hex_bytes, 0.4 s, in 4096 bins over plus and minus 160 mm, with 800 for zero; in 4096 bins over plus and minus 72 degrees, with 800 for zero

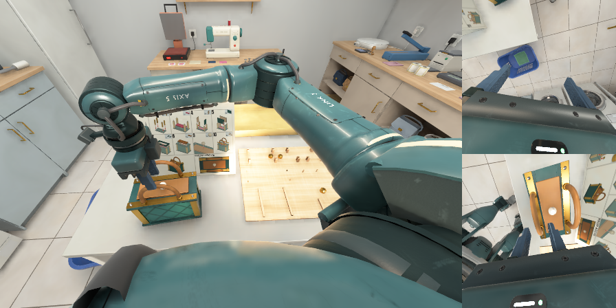R -198 343 248, 1 100 -1, -16 1 99, 36. L -547 155 125, 0 100 1, -39 1 -92, 110. Base. Head -29 46. Camera 581, 0 72 70, 100 0 0

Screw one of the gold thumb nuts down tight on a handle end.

460A3E7DB80A8047D9ACA800800800800800800000800800800800800
